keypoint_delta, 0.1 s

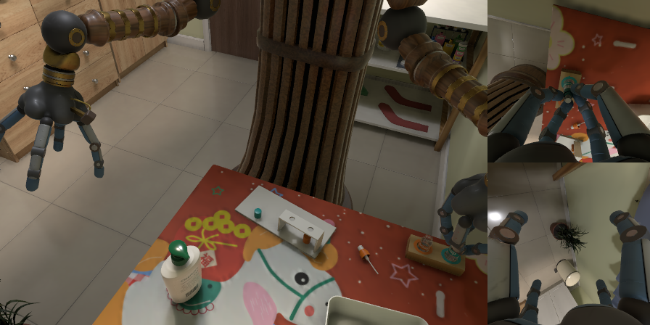R -437 562 592, -29 87 -41, -93 -35 -9, 195, tips 0 -110 179, 110 0 179, 0 109 179, -110 0 179. L 472 677 461, 0 100 0, 52 0 -85, 12, tips 0 19 179, 14 -14 176, -13 -12 174, -12 13 176. Base. Camera 762, 0 69 72, 100 0 0

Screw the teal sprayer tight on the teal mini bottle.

R500500501500501499500501499i501500501m500500500r499500501 L500499500511500503489500496t500502499i502501499m501498499r500500499 B500500500
